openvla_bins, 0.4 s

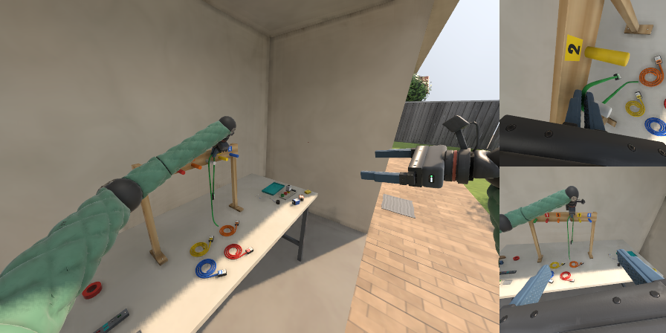R 328 -7 438, -62 -4 78, 70 -47 54, 110. L -203 -70 936, -45 61 65, 58 76 -31, 7. Camera 1535, 0 -94 -33

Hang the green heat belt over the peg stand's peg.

129 128 128 128 128 128 255 136 157 150 128 128 128 0
